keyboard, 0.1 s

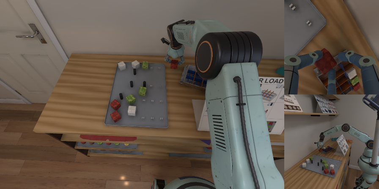R 201 572 647, 19 93 32, 94 -26 21, 40, tips 0 -30 147, 20 12 145, -27 16 147. Base. Camera 698, 0 83 56, 100 0 0

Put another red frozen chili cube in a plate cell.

> d21 w5 e1 l1 x14 index -1 0 0 middle 1 -1 -1
